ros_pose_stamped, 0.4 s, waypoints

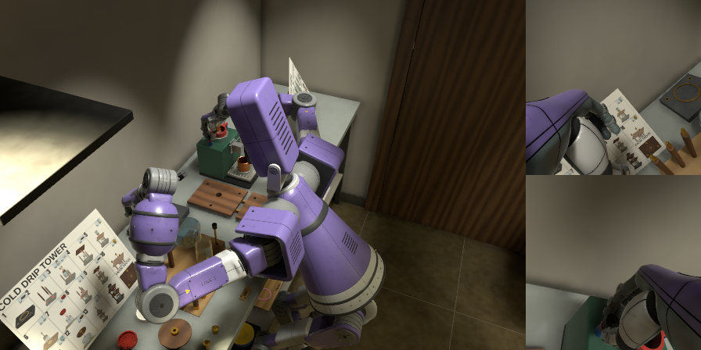R 565 -395 215, 0 0 -100, 90 -44 0, 14, tips 14 33 124, 24 61 126, 7 63 126, -10 41 57. L 419 251 384, 0 0 -100, -99 15 0, 43, tips 15 -18 124, 24 -75 126, 6 -76 125, -10 -40 66. Base. Camera -247 980 1313, 30 -71 -64, -92 -39 1
right_pose: {position: {x: 0.5653, y: -0.3949, z: 0.2149}, orientation: {x: -0.847, y: -0.531, z: -0.002, w: 0.001}}
right_gripper: {position: 0.0144}
right_thumb: {thumb_x: 0.0140, thumb_y: 0.0327, thumb_z: 0.1240}
right_index: {index_x: 0.0239, index_y: 0.0609, index_z: 0.1257}
right_middle: {middle_x: 0.0074, middle_y: 0.0634, middle_z: 0.1260}
right_ring: {ring_x: -0.0097, ring_y: 0.0411, ring_z: 0.0569}
left_pose: {position: {x: 0.4185, y: 0.2508, z: 0.3845}, orientation: {x: -0.653, y: 0.758, z: -0.002, w: 0.000}}
left_gripper: {position: 0.0427}
left_thumb: {thumb_x: 0.0146, thumb_y: -0.0177, thumb_z: 0.1240}
left_index: {index_x: 0.0236, index_y: -0.0751, index_z: 0.1256}
left_middle: {middle_x: 0.0061, middle_y: -0.0756, middle_z: 0.1251}
left_ring: {ring_x: -0.0099, ring_y: -0.0402, ring_z: 0.0662}
base: {forward: 0.0000, left: 0.0000, turn_left: 0.000}

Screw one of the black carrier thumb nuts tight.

right_pose: {position: {x: 0.5658, y: -0.3963, z: 0.2142}, orientation: {x: -0.987, y: -0.162, z: -0.002, w: -0.002}}
right_gripper: {position: 0.0000}
right_thumb: {thumb_x: 0.0157, thumb_y: 0.0392, thumb_z: 0.1221}
right_index: {index_x: 0.0229, index_y: 0.0571, index_z: 0.1246}
right_middle: {middle_x: 0.0062, middle_y: 0.0583, middle_z: 0.1240}
right_ring: {ring_x: -0.0097, ring_y: 0.0424, ring_z: 0.0564}
left_pose: {position: {x: 0.4183, y: 0.2504, z: 0.3844}, orientation: {x: -0.652, y: 0.758, z: -0.002, w: 0.000}}
left_gripper: {position: 0.0421}
left_thumb: {thumb_x: 0.0147, thumb_y: -0.0186, thumb_z: 0.1240}
left_index: {index_x: 0.0236, index_y: -0.0745, index_z: 0.1256}
left_ring: {ring_x: -0.0099, ring_y: -0.0402, ring_z: 0.0663}
